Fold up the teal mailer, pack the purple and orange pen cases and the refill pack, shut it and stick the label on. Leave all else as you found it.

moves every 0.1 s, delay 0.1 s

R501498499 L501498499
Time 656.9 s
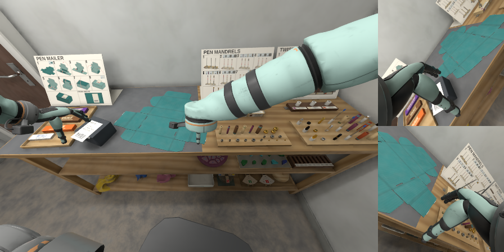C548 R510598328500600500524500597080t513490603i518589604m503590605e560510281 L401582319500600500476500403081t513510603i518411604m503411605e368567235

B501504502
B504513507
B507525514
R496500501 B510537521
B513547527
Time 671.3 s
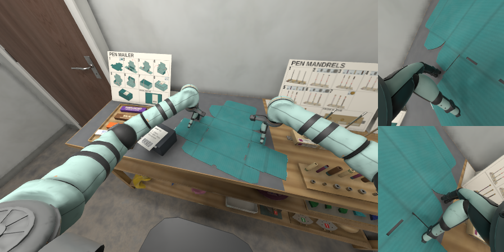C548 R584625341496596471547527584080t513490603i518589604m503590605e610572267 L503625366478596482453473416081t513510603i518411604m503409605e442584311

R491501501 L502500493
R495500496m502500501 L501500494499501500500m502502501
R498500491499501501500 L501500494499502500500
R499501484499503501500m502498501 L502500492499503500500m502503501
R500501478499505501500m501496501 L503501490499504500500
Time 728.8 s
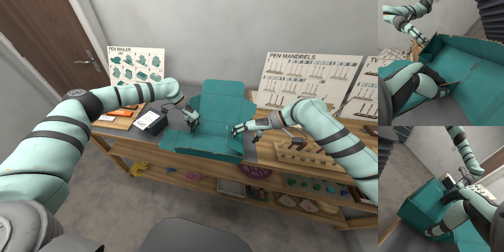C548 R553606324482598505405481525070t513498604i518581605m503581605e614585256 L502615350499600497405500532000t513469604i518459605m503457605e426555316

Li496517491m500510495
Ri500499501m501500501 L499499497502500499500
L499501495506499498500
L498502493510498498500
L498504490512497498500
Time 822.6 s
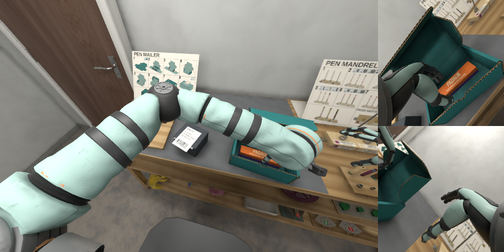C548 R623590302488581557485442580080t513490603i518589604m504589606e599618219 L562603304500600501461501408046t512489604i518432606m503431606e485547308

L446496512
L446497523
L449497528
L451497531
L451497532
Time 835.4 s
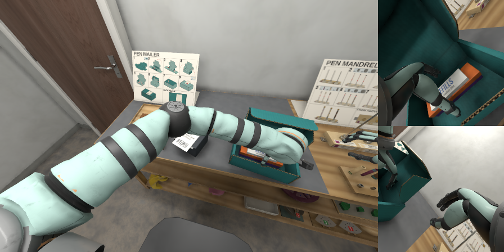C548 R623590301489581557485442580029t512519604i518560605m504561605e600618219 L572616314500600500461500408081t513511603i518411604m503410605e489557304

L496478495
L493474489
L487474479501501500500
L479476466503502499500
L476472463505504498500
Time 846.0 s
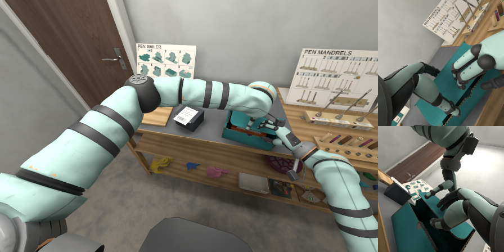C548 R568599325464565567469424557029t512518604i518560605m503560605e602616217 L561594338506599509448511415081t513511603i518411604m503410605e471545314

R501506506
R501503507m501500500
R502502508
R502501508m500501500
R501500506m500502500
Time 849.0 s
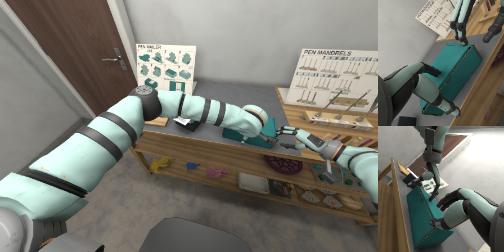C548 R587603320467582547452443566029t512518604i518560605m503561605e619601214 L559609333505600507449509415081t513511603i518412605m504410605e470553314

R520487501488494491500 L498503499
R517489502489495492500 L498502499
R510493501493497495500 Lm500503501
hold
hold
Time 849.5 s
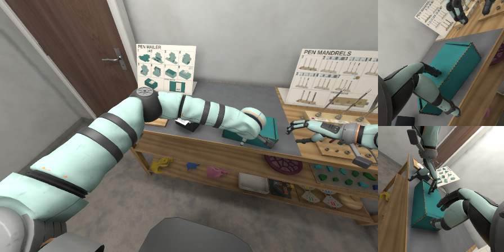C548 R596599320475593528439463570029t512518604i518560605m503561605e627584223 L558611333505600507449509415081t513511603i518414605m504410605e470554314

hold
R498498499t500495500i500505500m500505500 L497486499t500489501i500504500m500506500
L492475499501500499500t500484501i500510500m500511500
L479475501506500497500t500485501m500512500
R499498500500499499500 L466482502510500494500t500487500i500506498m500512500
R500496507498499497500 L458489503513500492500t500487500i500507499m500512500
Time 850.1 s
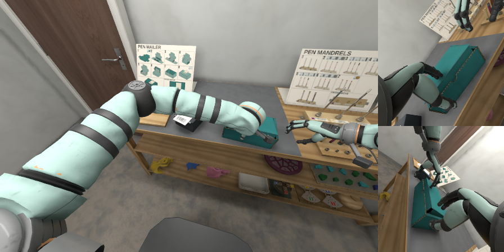C548 R596599320475593528439463570038t512514604i518565605m503565605e627584223 L554604333507599511449513415062t513497604i517424606m504420605e465549316

R501494515496498494500 L454494505514501491500t500488500i500512500m500512500
R503494518496498493500 L453496506514501491500t500496500i500513500m500511500e451507503
R503494518496498493500 L454497505514500492500t500497500i500505500m500505500e453509499
R503494517496498492500 L455498504514500492500t500501500i500502500e452510496
R503493516496498492500 L454500503513501492500t500493499i500504500m500502500
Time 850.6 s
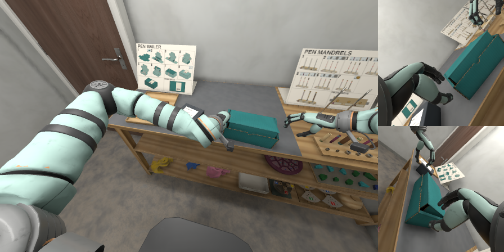C548 R598597328484596521434473570039t512513604i518565605m503566605e627579233 L531599336523590536452543423034t513484604i517437605m504437605e439552318

R503494516496498493500 L454504503511501493500t500499500i500502500
R503494515496498493500 L454507503509501494500t500495499i500504499e453508484
R502494514497498494500 L454509503508502494500t500501500i501500500e455505481
R502495513497499494500 L455509503508502495500i500499500e456504478
R502496512497499494500 L455510503509502495500e460504476
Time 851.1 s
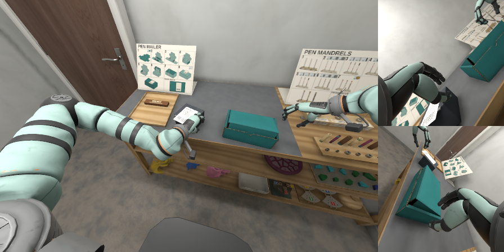C548 R601595337495599513428488568039t512513604i518565605m503566605e624573247 L507602339535577552458563435028t513480604i518441605m504439605e412556311

R502495511498499495500 L456509503509502494500e464500476
R502496509498499496500 L459510506507501495500
R502496508498499496500 L464510511506501496500
R501497505 L475510517
L486510519501500499500
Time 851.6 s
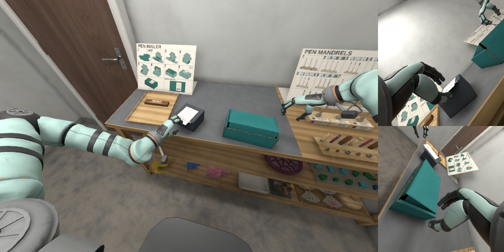C548 R603594343504600507426498567039t512513604i518565605m503566605e621569256 L484607343544565562462576446030t513482604i517439605m504439605e393557298

L494505512
L499500503
hold
hold
hold
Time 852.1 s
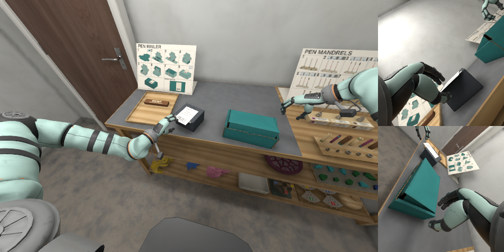C548 R603594343505600507426498567039t512513604i518565605m503566605e620568256 L480610348544565562463576447030t513482604i517439605m504439605e392558297

hold
L501499500
R501498498
L501499499
hold
R500499499
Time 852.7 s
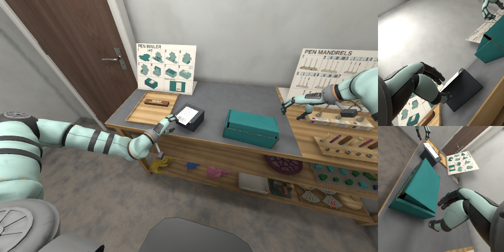C548 R603594343504600508426498567039t512513604i518565605m503566605e621568256 L481610348544565562463576447030t513482604i517439605m504439605e392558297

hold
R487500497
R464503494
R449505492
R445505491
R448508495
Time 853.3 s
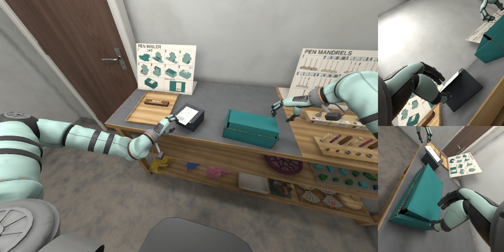C548 R590595341505600508426499567039t512513604i518565605m503566605e620571255 L481610348544565562463576447030t513482604i517439605m504439605e392558297

R454513501
R465516503
R480517502
R492518501
R498516500t501500500
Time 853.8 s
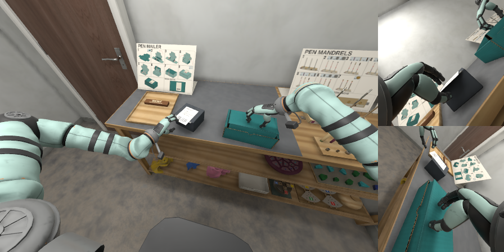C549 R568603341505600507426499567040t512513604i518565605m503566605e615576260 L481610348544565562463576447030t513482604i517439605m504439605e393558297

R500512499
R500509499
R500506499t501501500
R500504499
R500505499
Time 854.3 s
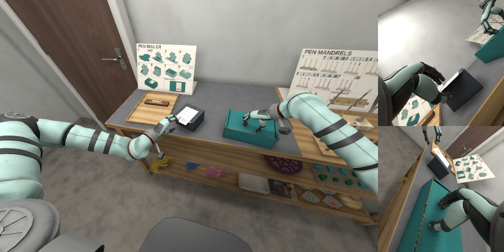C548 R568610342505600508426498567040t512512604i518565605m503566605e614580260 L481610348544565562463576447030t513482604i517439605m504439605e393558298

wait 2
R501505499t502502501i501501501
hold
Ri501502501
Rt503502500
hold
Rt503502500
Ri501502500
hold
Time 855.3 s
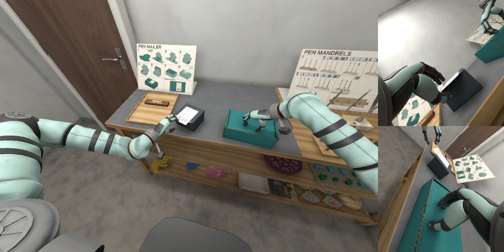C548 R568610342505600508426498567040t512513605i518565605m503566605e614580260 L481610349544565562463576447030t513482604i517439605m504439605e393558298

R500505499
R500503499t503503500i501502500
R500501499
R500499499
R500498499
R499497499
R499496498i499500500
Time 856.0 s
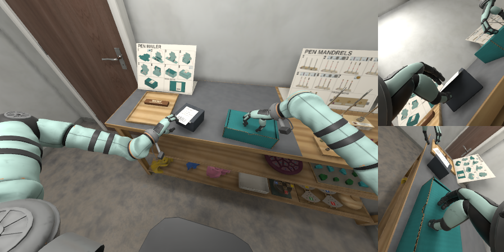C549 R568609342505600507426498567039t514514605i519567605m503566605e614579259 L481610348544565562463576447030t513482604i517439605m504439605e393558297

R500495498t499499500i499499500
R501496499t498498500
R501496499
hold
R500497499
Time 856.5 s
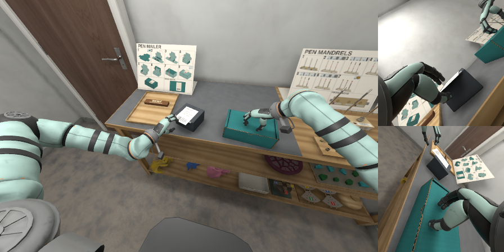C548 R568608342505600508426498567039t513514605i518566605m503566605e614579259 L481610348544565562463576447030t513482604i517439605m504439605e393558297

hold
hold
hold
R511484498 L504499504
R523472498 L508500509
R534476500 L509500510e511502509
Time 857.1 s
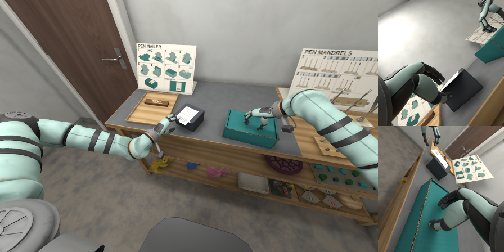C548 R570605342505600508426498567039t513514605i518566605m503566605e615577259 L482610349544565562463576447030t513482604i517439605m504439605e393558298

R541485501 L508500510
R544488501 L507499509
R543489501 L506498508
R543489502 L506498508
R540489502 L505499506
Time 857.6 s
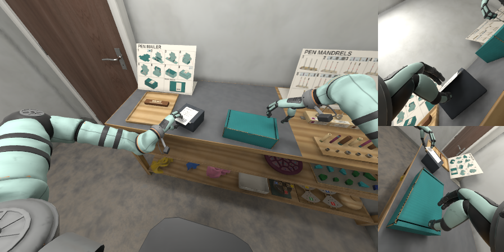C548 R591596343504600508426498567039t513514605i518566605m503566605e620570256 L486611355544565562463576447030t513482604i517439605m504439605e397559301

R524493500 L503499503
R508497499
R500498499500500499500 L499498499
hold
hold
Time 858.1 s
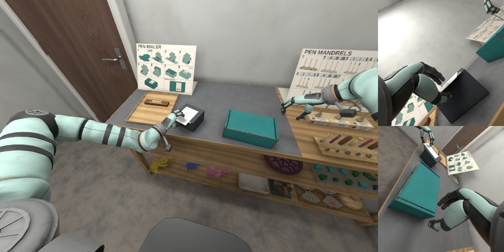C548 R603594343504600507426498567039t513514605i518566605m503566605e620568256 L487611357544565562463576447030t513482604i517439605m504439605e399560303

hold
Lt500496500i500504500m500505500
hold
Li500504500m500505500
Lt500497500i500504500m500505500
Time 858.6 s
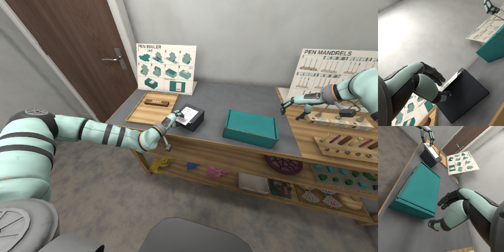C548 R603594343505600507426499567039t513514605i518566605m503566605e620568256 L487611357544565562463576447023t513478604i517442605m504443605e399560302

Lt500497500i500504500m500505500
Lt500497500i500504500m500505500
Lt500497500i500504500m500505500
Lt500497500i500504500m500505500
Lt500497500i500504500m500505500
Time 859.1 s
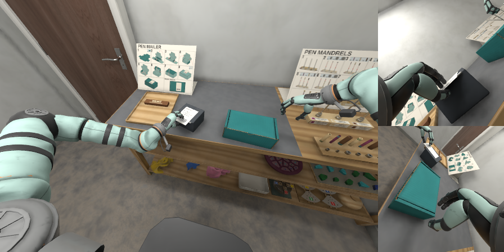C548 R603594343505600507426499567039t513514605i518566605m503566605e621568256 L487611357544565562463576447013t513475604i517448605m504451605e399560302

Lt500496500i500505500m500505500
Li500505500m500500499
Li500505500m500500499
R500499499 Lt500501500i500505500
Lt500497499i500502499m500503499
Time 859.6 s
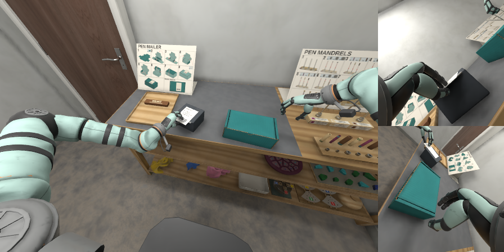C548 R603594343505600507426499567039t513514605i518566605m503566605e620568256 L487611357544564562463576447006t513472604i518454606m504452605e399560303

Lt500492498i500504498m500504499
Lt501487496i500506496m500505498
Lt501489497
Lt501492497
L499497498500500500500t501495498m500506497
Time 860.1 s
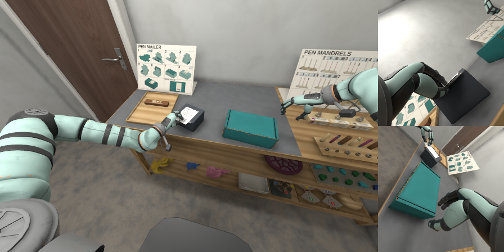C548 R603594344505600507426499567039t513514605i518566605m503566605e621568256 L487611358544564563463577447001t513467603i518455605m504453605e399560303

L497490496
L495481492t501496499i499507498e492485496
L492471487m500503499e489479493
L490463484i499504499e486475489
L489455483t500494499e484471484
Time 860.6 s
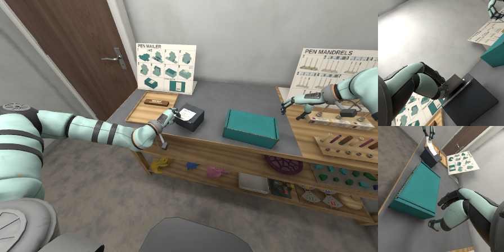C549 R603594343505600507426499567039t513514605i518566605m503566605e621568256 L485601353544564563463577447000t513467603i518458604m504457604e395554300

L500456485501499500500t500494498e491476490
L520464489502497499500i500504498m500502499e509489508
L539476493503496498500t501494498i500505498m500503499e529504526
L551489497503495498500e545517536
L556496499504494498500e555525537
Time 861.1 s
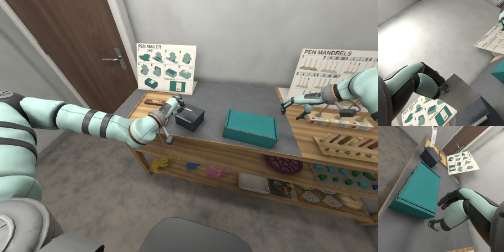C548 R603594344505600507426499567039t513514605i518566605m503566605e621568256 L495583348542561567467579448000t513467603i518458604m503457604e397546301

L556498499504493498500e560528532
L556497499504493498500e562527525
L557497499504494498500e563526517
L556497499504494498500e563524510
L556497499504494498500e564521503
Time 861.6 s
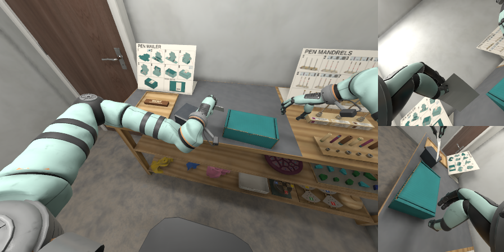C548 R603594343505600507426499567039t513514605i518566605m503566605e620568256 L526582349535556575476583450000t513467603i518458604m503457604e429559316

L556498499504494498500e564518497
L556499499504495498500e563513492
L555502497503497498500e560509487
L554505494501498499500e557505483
L550506493e553502480
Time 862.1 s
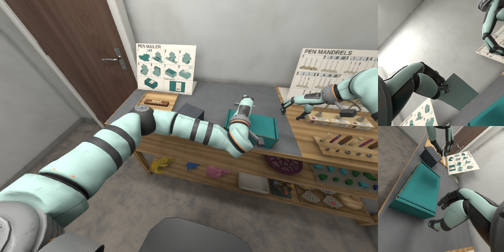C548 R603594343505600507426499567039t513514605i518566605m503566605e620568256 L557583348529551581483586453000t513467603i518458604m503457604e464568314

L544507493e546501478
L531504495501501499500e533499482
L513501497
hold
hold
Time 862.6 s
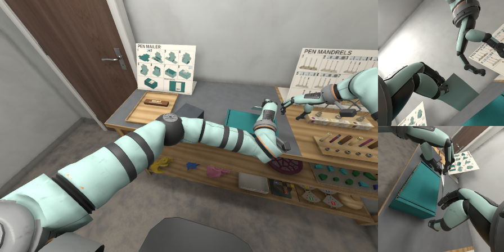C548 R602594343505600507426498567039t513514605i518566605m503566605e620568256 L574586346529550582483587453000t513467603i518458604m503457604e484569305

hold
hold
hold
L498498499
hold
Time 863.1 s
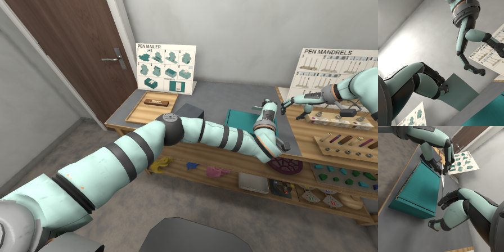C548 R602594343505600507426498567039t513514605i518566605m503566605e620568256 L574586346530550582483587453000t513467603i518458604m503457604e484569305

hold
hold
hold
L499505500500501501500
L499511501501501502500
L499512501501501503500
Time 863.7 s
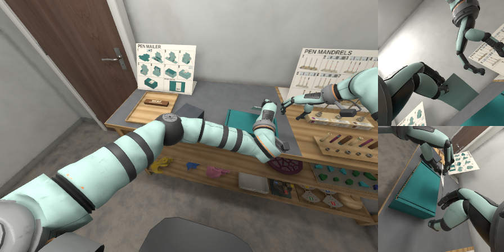C548 R602594343505600507426498567039t513514605i518566605m503566605e620568256 L574587346530550581482587453000t513467603i518458604m503457604e484569305

R496498501 L498512499501502503500
R485500512 L497511496
R472502523 L496509492499500500500t500493498
R466503528 L495510490497500501500
R465504527 L494512490496500502500e499505499
